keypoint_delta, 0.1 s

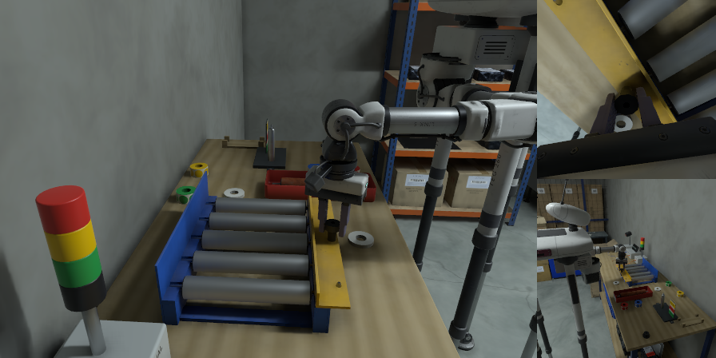R 133 409 658, 0 100 -1, -91 1 42, 30. Base. Camera 500, 0 42 91, 100 -1 0

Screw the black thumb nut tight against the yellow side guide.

R500501500467500505533500495 B500500500
